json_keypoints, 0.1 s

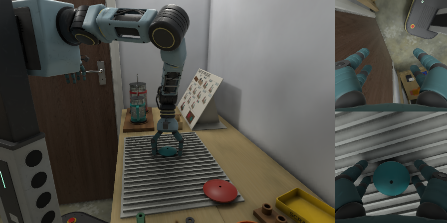R 198 -446 785, -24 -9 -97, -34 94 -1, 84, tips 19 -51 131, 19 50 131, -19 50 131, -19 -50 131. L 384 202 999, 0 0 -100, -97 -26 0, 80, tips 19 48 131, 19 -48 131, -19 -48 131, -19 48 131. Base. Camera -480 -764 1201, 86 40 -32, 42 -91 -1
{"right": {"points": [227.0, -435.0, 901.3, 215.8, -495.3, 785.7, 180.1, -397.2, 785.1], "thumb": [18.7, -50.5, 131.3], "index": [18.6, 50.0, 131.3], "middle": [-18.6, 50.2, 131.2], "ring": [-18.6, -50.4, 130.9]}, "left": {"points": [383.6, 201.5, 1118.9, 335.4, 189.0, 998.9, 431.8, 215.0, 998.9], "thumb": [19.0, 48.0, 131.2], "index": [18.6, -48.0, 131.3], "middle": [-18.6, -48.1, 131.5], "ring": [-18.6, 48.2, 131.4]}, "base": [0.0, 0.0, 0.000]}

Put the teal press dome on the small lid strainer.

{"right": {"points": [226.9, -435.3, 901.9, 214.3, -492.0, 786.1, 181.1, -400.4, 785.8], "thumb": [18.7, -45.5, 131.3], "index": [18.6, 45.0, 131.3], "middle": [-18.6, 44.2, 131.2], "ring": [-18.6, -44.4, 130.9]}, "left": {"points": [383.1, 201.8, 1119.1, 334.8, 189.2, 999.0, 431.7, 215.4, 999.2], "thumb": [19.0, 48.2, 131.2], "index": [18.6, -48.3, 131.2], "middle": [-18.6, -48.4, 131.4], "ring": [-18.6, 48.0, 131.3]}, "base": [-0.2, -0.1, 0.000]}
